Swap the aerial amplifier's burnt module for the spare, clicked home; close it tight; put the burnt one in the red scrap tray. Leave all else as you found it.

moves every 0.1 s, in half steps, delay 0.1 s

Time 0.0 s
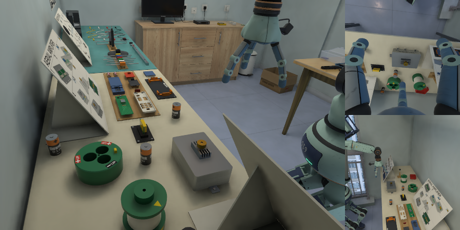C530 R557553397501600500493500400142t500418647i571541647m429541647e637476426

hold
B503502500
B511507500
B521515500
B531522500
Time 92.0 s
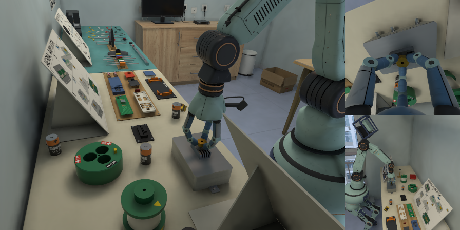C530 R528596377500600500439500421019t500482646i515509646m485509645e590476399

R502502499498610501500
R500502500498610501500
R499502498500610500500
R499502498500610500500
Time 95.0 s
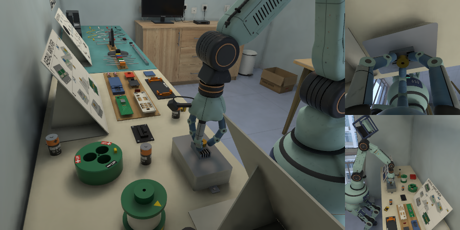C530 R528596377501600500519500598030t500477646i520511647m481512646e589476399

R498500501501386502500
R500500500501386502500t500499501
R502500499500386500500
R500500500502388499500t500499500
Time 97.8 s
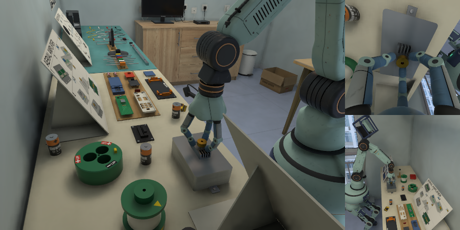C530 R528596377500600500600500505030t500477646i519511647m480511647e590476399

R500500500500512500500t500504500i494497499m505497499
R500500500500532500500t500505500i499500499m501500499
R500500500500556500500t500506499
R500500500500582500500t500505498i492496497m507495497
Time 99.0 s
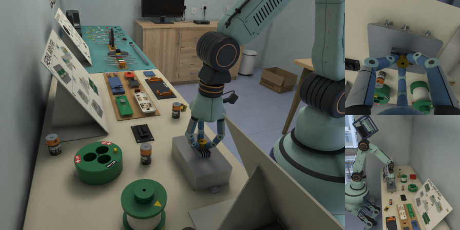C530 R528596377500600500484500401019t500483646i516509647m484508646e590476399

R500500500498610501500
R500500500500610500500
R499500498499608498500
R499500498498608501500
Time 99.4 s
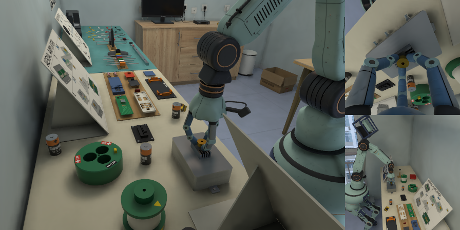C530 R528596377500600501416500446019t500483646i516509647m485508646e589476399

R500500500498610501500i472484481m526488484
R499500498500610500500
R499500498500610500500
R497500499498610501500
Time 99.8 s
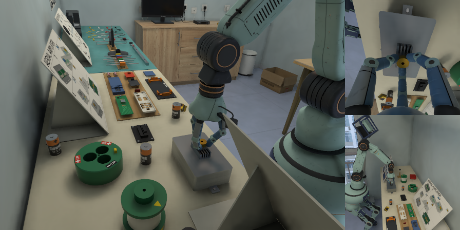C530 R528596377500600501403500525019t500483646i516508647m485508646e589476399

R497500499498610501500
R498500501500610500500
R498500501500610500500
R498500501498610501500
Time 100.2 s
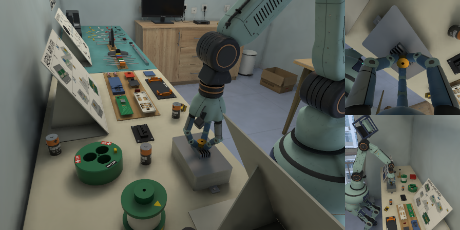C530 R528596377500600501454500589019t500483646i516508647m485508646e589476399

R498500501498608501500i472486482m526489484
R498500501500610500500
R498500501499608498500
R498500501500610500500
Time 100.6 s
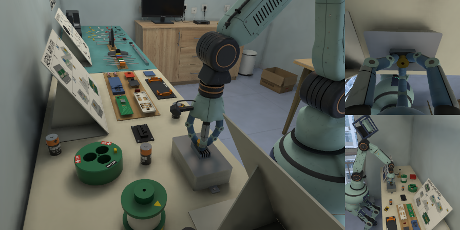C530 R528596377501600500535500594019t500483646i516508647m485509646e589476399

R499500503500602500500
R499500503500564500500
hold
hold
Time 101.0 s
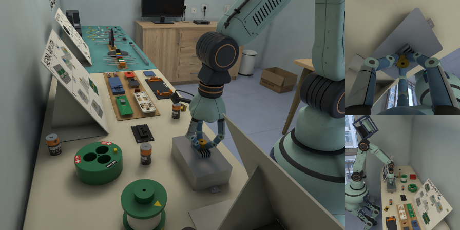C530 R528596377501600500581500558019t500483646i516508647m485509646e589476399

R499500503500500500500
Rt500515492i478489487m520491489
R499498503500496500500t500505498i492496497m507497497
R499498503500494500500t500499500i501500500m499500500
R501498502500492500500t500497500i503501500m498502500
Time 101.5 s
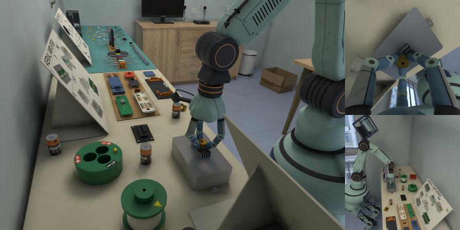C530 R528596377501600500581500559022t500482647i517509647m484509646e589476399

R500498500500480500500t500495500i504502500m497503500
R500498500500442500500t500495500i505503500m496503500
R500500500500406500500i503503500m496503500
R500500500500390500500m498501500
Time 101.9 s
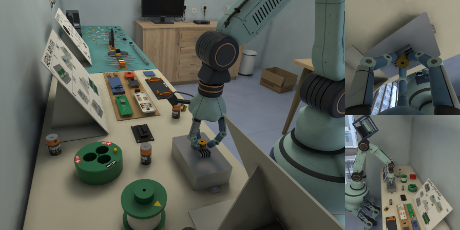C530 R528596377501600500550500587032t500476647i521511647m480512646e589476399

R500500500500386500500
R500500500500386500500
R500500500501386502500
R500500500501388502500
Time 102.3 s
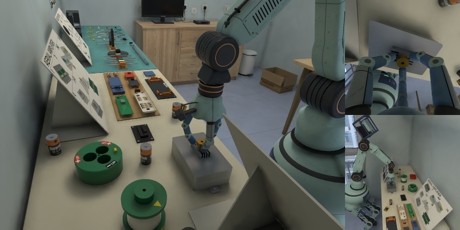C530 R528596377500600500466500594034t500475647i522512647m479513646e589476399

R500500500500386500500
R500500500500386500500
R500500500502386499500
R500500500502386499500
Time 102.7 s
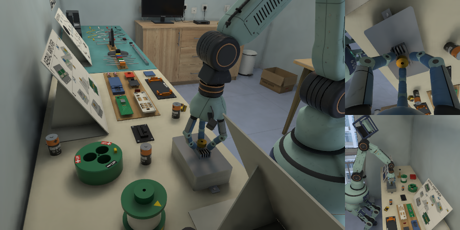C530 R528596377500600501406500535034t500475647i522513647m479513646e590476399

R500500500500386500500
R500500500500384500500
R500500500500384500500
R500500500500386500500
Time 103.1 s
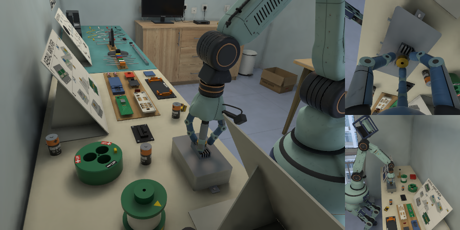C530 R528596377500600500413500450034t500475647i522513647m479513646e590476399

R500500500501386502500
R500500500501386502500
R500500500502386499500
R500500500502386499500
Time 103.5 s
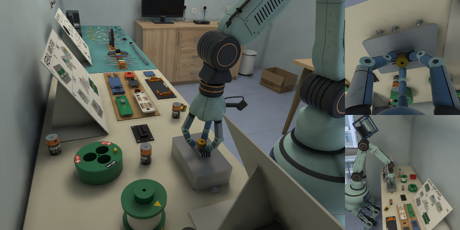C530 R528596377500600500482500402034t500475647i522513647m479512646e590476399

R500500500501386502500
R500500500501388502500
R500500500500386500500
R500500500500384500500
